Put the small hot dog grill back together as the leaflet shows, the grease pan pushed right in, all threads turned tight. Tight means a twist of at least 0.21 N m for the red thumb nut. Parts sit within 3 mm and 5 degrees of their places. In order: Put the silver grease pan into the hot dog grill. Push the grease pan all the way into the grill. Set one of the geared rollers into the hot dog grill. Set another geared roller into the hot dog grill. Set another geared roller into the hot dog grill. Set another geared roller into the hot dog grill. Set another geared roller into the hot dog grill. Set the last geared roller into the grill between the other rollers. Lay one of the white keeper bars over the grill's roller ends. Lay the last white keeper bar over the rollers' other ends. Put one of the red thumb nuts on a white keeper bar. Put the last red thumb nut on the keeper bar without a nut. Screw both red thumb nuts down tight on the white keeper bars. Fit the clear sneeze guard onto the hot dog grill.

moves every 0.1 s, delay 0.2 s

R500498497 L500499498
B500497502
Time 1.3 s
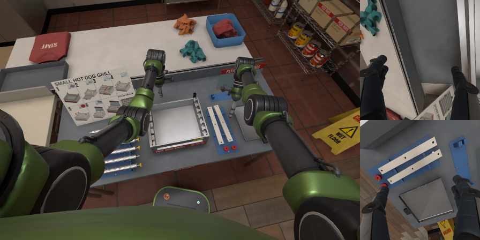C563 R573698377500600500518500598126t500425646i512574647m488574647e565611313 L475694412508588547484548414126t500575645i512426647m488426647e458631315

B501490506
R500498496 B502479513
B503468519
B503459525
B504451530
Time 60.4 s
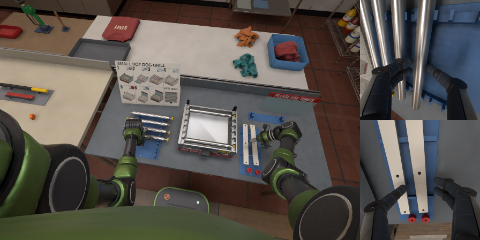C562 R617740330500600500599500487053t500464645i512535647m488535647e585644269 L444746348508589544484545412025t500520646i512479647m488478646e446656259

Lt500495498i500503499m500502499
Lt500487494i500510496m500508497
Lt500479491i500516494m500514495
Lt500478490i500518493m500517494
hold
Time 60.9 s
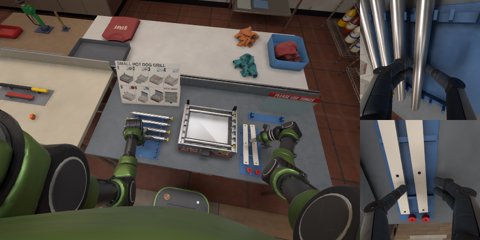C562 R617740331500600500599500487053t500464645i512535647m488535647e585644270 L444746349508589544484545412020t500517645i512480646m488480646e446656259

hold
L499493500
L499486500
L500472501501500500500
L501459501502500500500
L502445504505500500500
L504434506507500500500
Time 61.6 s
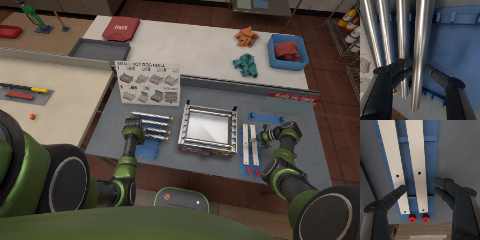C562 R617740330500600500599500487053t500464645i512535647m488535647e585644269 L444742349508589545484545412019t500516645i512480646m488480646e446656258

L507427507510500500500
L512424507511500499500
L520427511511500499500
L530434517510500498500
L543450527508500498500
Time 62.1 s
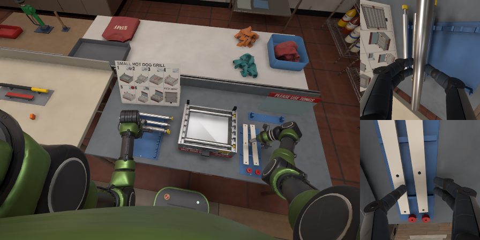C562 R617740330500600500599500487053t500464645i512535647m488535647e585644269 L446716352508584554485554417019t500516645i512480646m488480646e446656251

L553467535505500497500
L562484538501500497500
L567496538499501496500
L571501534497501497500
L573502529496501497500
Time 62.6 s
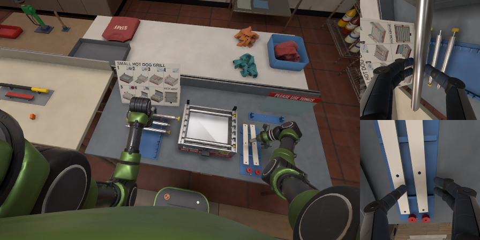C562 R617740331500600500599500487053t500464645i512535647m488535647e585644270 L464701363510580560486561422019t500516645i512480646m488480646e447656257

L575500523496500498500
L577499518496500498500
L579497512496500499500
L580495507495501499500
L580493501495501500500
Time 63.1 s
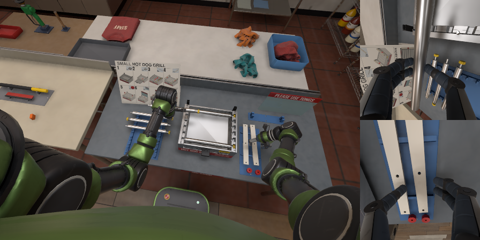C562 R617740330500600500599500487053t500464645i512535647m488535647e584644269 L493702373512582556488557419019t500516645i512480646m488480646e454653275

L579491495495501500500
L579491489495501501500
L577493486495500501500
L575502484494500502500t500480491i500518493
L568514485493500503500
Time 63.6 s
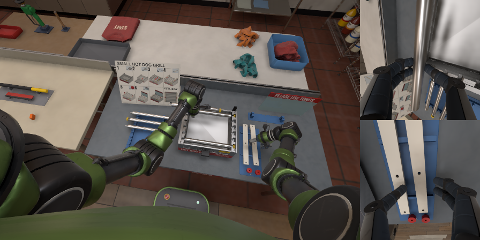C562 R616740330500600500599500487053t500464645i512535647m488535647e584644269 L523700373512586550487551415019t500516645i512480646m488480646e468647287

L551530488493501504500
L532541492494501503500
L515541494
L505535496
L500522497499500500500
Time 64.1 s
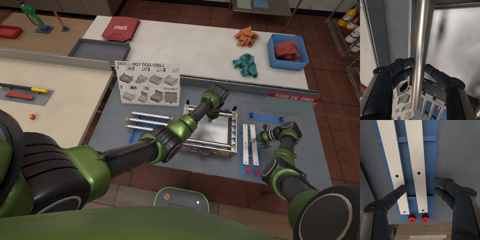C562 R616740330500600500599500487053t500464645i512535647m488535647e584644269 L544709368507590543484544411019t500516645i512481646m488481646e484636296

hold
hold
hold
hold
hold
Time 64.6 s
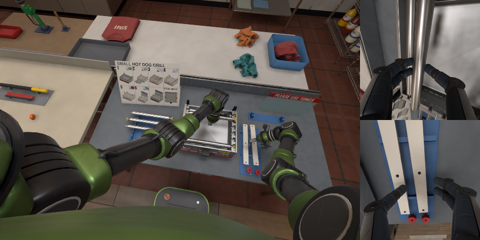C562 R616740330500600500599500487053t500464645i512535647m488535647e584644269 L546716368507591542484542411019t500516645i512481646m488481646e488632299

hold
hold
L498498498
L498498498
L498498498
Lm500517493
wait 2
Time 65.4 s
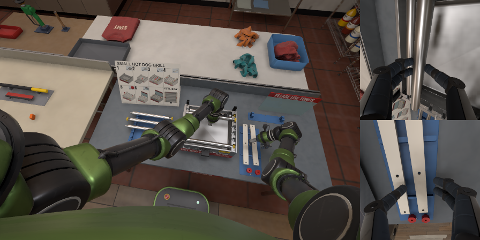C562 R616740330500600500599500487053t500464645i512535647m488535647e584644269 L545716368507591542484542411019t500516645i512481646m488481646e488632299

L498503498
L498508498
L499514498
L499517498
L499516498
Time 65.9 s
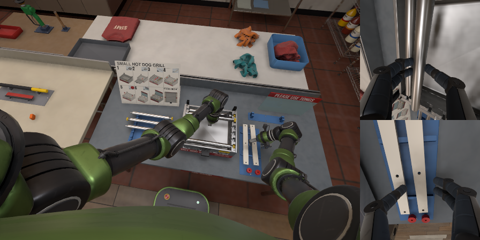C562 R616740330500600500599500487053t500464645i512535647m488535647e584644269 L545718367507591542484542411019t500516645i512481646m488481646e488632299

L499513498
L499507498
L498504498
hold
hold
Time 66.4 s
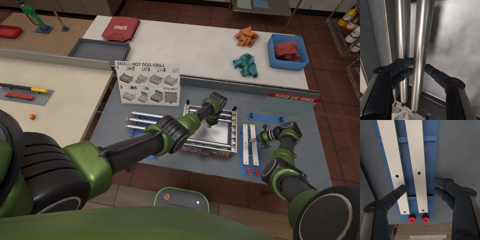C562 R616740330500600500599500487053t500464645i512535647m488535647e584644269 L545724367507591542484542411019t500517645i512481646m488481646e491629302

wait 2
Lt500490496i500509497m500509497
L499496498t500501500i500501500m500501500
L498487495t500501500i500499500m500499500
L496476492t500502500i500497500m500497500
L490464492501500499500t500503500i500496500m500496500
L480457495502500498500t500509500i500492500m500492500
